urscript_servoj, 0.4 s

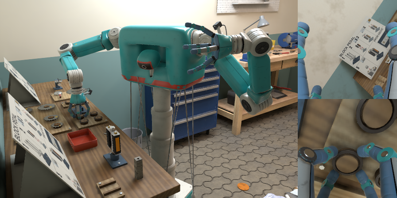R joints 47 65 -69 119 66 -76 17, 352 -286 890, 0 0 -100, 66 75 0, 42, tips 0 -27 124, 28 0 123, 0 28 123, -28 0 123. L joints 8 45 43 125 -70 75 -115, 371 368 1286, 63 -78 -7, -78 -62 -5, 126, tips 0 73 123, 73 0 123, 0 -73 123, -73 0 123. Torso joints 541. Base. Camera 1057 740 1397, -74 -58 -34, -61 79 -2
servoj([0.8182, 1.1290, -1.2109, 2.0845, 1.1512, -1.3336, 0.2984]) # right
rq_move(170) # right
set_thumb([0.000, -0.027, 0.124]) # right
set_index([0.028, 0.000, 0.123]) # right
set_middle([0.000, 0.028, 0.123]) # right
set_ring([-0.028, 0.000, 0.123]) # right
servoj([0.1458, 0.7809, 0.7585, 2.1741, -1.2243, 1.3092, -2.0037]) # left
rq_move(0) # left
set_thumb([0.000, 0.073, 0.123]) # left
set_index([0.073, 0.000, 0.123]) # left
set_middle([0.000, -0.073, 0.123]) # left
set_ring([-0.073, 0.000, 0.123]) # left
set_torso([0.541])
set_base([0.000, 0.000, 0.0000])

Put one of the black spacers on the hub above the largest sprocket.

servoj([0.8313, 1.1452, -1.1982, 2.1058, 1.1733, -1.3486, 0.3021]) # right
rq_move(201) # right
set_thumb([0.000, -0.025, 0.123]) # right
set_index([0.025, 0.000, 0.122]) # right
set_middle([0.000, 0.025, 0.123]) # right
set_ring([-0.025, 0.000, 0.122]) # right
set_base([0.000, 0.000, 0.0002])
